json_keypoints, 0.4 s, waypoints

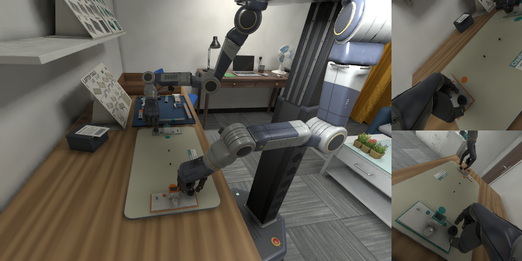R 458 -314 847, 0 0 -100, 22 98 0, 17, tips 15 25 124, 15 69 125, 6 44 73, -10 40 64, -22 40 58. L 454 111 849, 0 -1 -100, -87 50 0, 18, tips 15 -24 124, 16 -70 126, 6 -44 74, -10 -40 66, -21 -39 60. Base. Camera 630 470 1298, -39 -77 -51, -91 42 5
{"right": {"points": [458.4, -313.7, 966.8, 454.3, -331.6, 846.8, 462.4, -295.6, 846.8], "thumb": [14.7, 24.6, 123.9], "index": [15.3, 69.4, 125.3], "middle": [6.3, 43.5, 73.0], "ring": [-10.0, 39.6, 64.2], "little": [-21.8, 39.7, 57.9]}, "left": {"points": [455.0, 112.7, 969.3, 438.1, 120.8, 849.3, 470.8, 101.9, 849.4], "thumb": [15.0, -24.2, 123.9], "index": [15.5, -70.2, 125.8], "middle": [6.4, -43.6, 74.0], "ring": [-9.8, -40.0, 65.9], "little": [-21.3, -38.9, 59.7]}, "base": [0.0, 0.0, 0.000]}

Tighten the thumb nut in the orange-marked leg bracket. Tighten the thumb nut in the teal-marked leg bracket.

{"right": {"points": [459.2, -313.6, 956.5, 467.7, -328.8, 836.4, 449.0, -298.6, 836.5], "thumb": [15.2, 26.5, 123.9], "index": [15.2, 67.3, 125.3], "middle": [6.1, 43.7, 73.8], "ring": [-10.0, 40.6, 66.3], "little": [-21.2, 39.7, 58.9]}, "left": {"points": [453.9, 111.4, 957.5, 436.0, 106.5, 837.6, 471.1, 115.1, 837.4], "thumb": [14.9, -26.1, 124.4], "index": [15.5, -67.1, 125.8], "middle": [6.1, -43.2, 73.7], "ring": [-9.9, -39.9, 65.8], "little": [-21.2, -38.9, 59.5]}, "base": [-0.1, -0.1, 0.000]}
